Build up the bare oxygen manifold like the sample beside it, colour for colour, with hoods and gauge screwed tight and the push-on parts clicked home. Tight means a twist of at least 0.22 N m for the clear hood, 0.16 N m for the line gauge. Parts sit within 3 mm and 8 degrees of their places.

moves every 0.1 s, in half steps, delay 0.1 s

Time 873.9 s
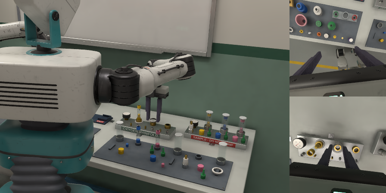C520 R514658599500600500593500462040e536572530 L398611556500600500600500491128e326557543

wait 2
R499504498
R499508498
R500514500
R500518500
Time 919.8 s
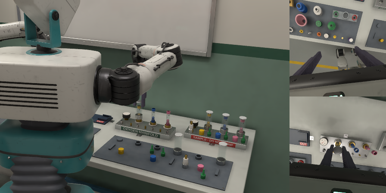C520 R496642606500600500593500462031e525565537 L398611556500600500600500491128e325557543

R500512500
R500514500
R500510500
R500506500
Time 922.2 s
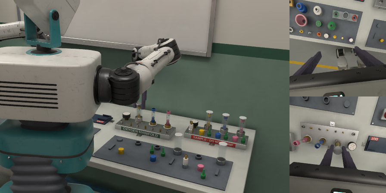C520 R497645606500600500417500556031e522560538 L398611556500600500600500491128e325557543

R498504496500606500500e494486501
R498504496500606500500
R496504497500606500500
R497502499500606500500
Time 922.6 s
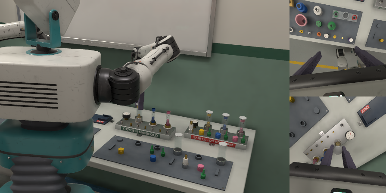C520 R497645606500600500473500596031e521558538 L398611556500600500600500491128e325557543

R497502499500606500500e502504499
R497502499500606500500
R497502499500604500500
R497502499500598500500
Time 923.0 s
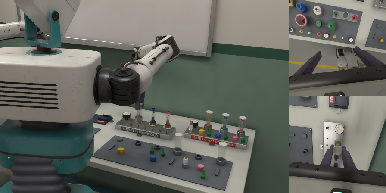C520 R497645606500600500559500581031e521557538 L398611556500600500600500491128e326557543

R497502499501562502500
hold
hold
hold
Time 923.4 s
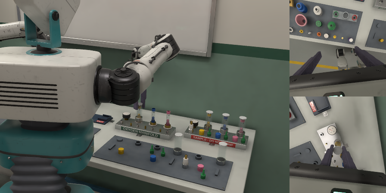C520 R497645606500600500579500561031e520557538 L398611556500600500600500491128e326557543

R497502499500500500510
hold
hold
hold
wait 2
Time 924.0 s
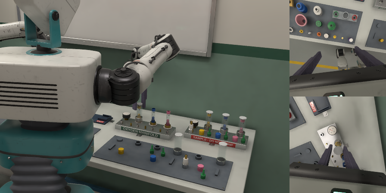C520 R496645606500600500579500561041e520557538 L398611556500600500600500491128e325557543

R503500501500492500500
R503498501500480500500
R501498502500454500500
R500500500500420500500
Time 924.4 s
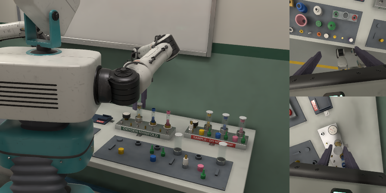C520 R496645606500600500571500570041e521557538 L398611556500600500600500491128e325557543

R500500500500400500500
R500500500500394500500
R500500500500394500500e504504498
R500500500500394500500
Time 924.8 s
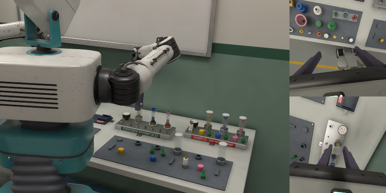C520 R496645606500600500514500599041e522559538 L398611556500600500600500491128e325557543

R500500500500394500500
R500500500500394500500
R500500500500394500500
R500500500501394502500
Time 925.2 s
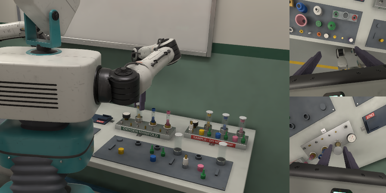C520 R496645606500600500438500579041e522561538 L398611556500600500600500491128e325557543

R500500500500394500500
R500500500500394500500
R498500501500394500500e501500497
R501502502500394500500
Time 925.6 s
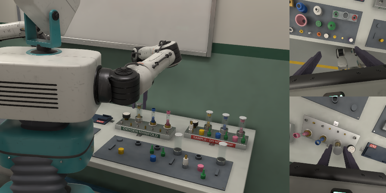C520 R496645606500600500400500509041e523563538 L398611556500600500600500491128e325557543

R500500500500392500500
R500500500500394500500
R500500500501394502500
R500500500500394500500
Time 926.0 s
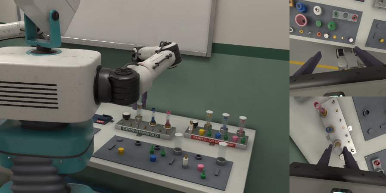C520 R496645606500600500432500427041e524564537 L398611556500600500600500491128e325557543

R500500500500394500500
R500500500500394500500
R500500500500394500500
R500500500500392500500e500500500
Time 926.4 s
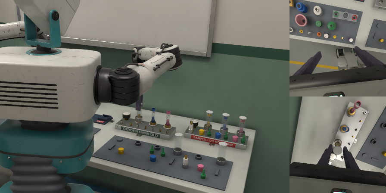C520 R496645606500600500506500400041e524566537 L398611556500600500600500491128e325557543

R500500500500394500500
R500500500500394500500
R500500500500394500500
R502500499500394500500
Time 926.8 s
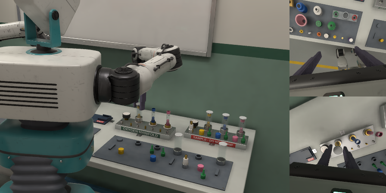C520 R496645606500600500570500429041e525566537 L398611556500600500600500491128e325557543

R500500500500394500500
R500502500500394500500
R500500500500418500500
R500500500500460500500
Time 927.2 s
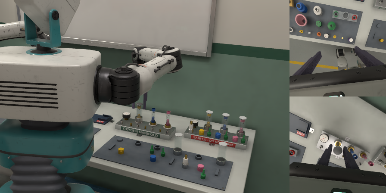C520 R496645606500600500600500501041e525568537 L398611556500600500600500491128e325557543

hold
hold
R500500500500500500486
hold
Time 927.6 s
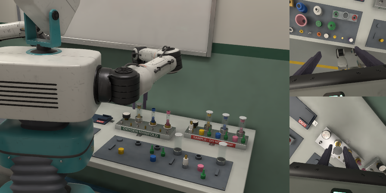C520 R496645606500600500598500519041e525568537 L398611556500600500600500491128e325557543

hold
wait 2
R500500500500502500494
R500500500500524500500
R500500500500564500500e498492501
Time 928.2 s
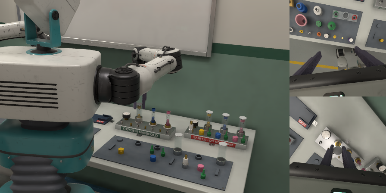C520 R496645606500600500598500519031e525568537 L398611556500600500600500491128e325557543

R500500500500592500500
R500500500500602500500
R500500500500604500500
R500500500500602500500
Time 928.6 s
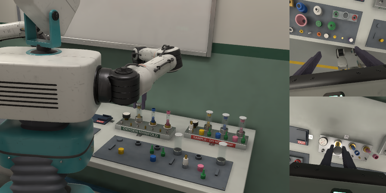C520 R496645606500600500591500459031e525567537 L398611556500600500600500491128e325557543

R500500500500602500500
R500500500500602500500e496490502
R500500500500602500500
R500500500498602501500
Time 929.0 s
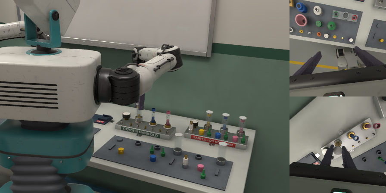C520 R496645606500600500536500407031e525566537 L398611556500600500600500491128e325557543

R500500500498602501500
R499500498500604500500
R499500498500604500500
R499500498498602501500
